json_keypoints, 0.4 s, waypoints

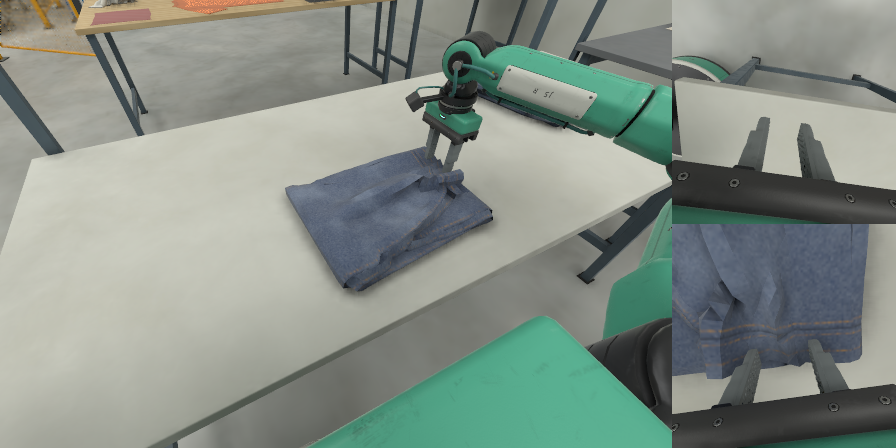R 543 -491 854, 0 1 -100, 100 1 0, 50. L 448 369 935, 5 0 -100, 100 1 5, 30. Base. Head -26 46. Camera 126 -35 1242, 63 -30 -72, -43 -90 0
{"right": {"points": [542.5, -491.4, 974.2, 507.9, -491.0, 854.1, 577.9, -490.2, 854.3]}, "left": {"points": [441.8, 368.9, 1054.8, 472.6, 369.6, 936.1, 422.8, 369.2, 933.7]}, "base": [0.0, 0.0, 0.000], "head": [-0.450, 0.800]}

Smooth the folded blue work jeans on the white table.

{"right": {"points": [540.6, -487.3, 1029.7, 506.0, -483.1, 909.6, 575.7, -489.8, 909.8]}, "left": {"points": [441.7, 368.9, 1054.8, 472.5, 369.6, 936.2, 422.7, 369.2, 933.7]}, "base": [0.1, 0.1, 0.000]}
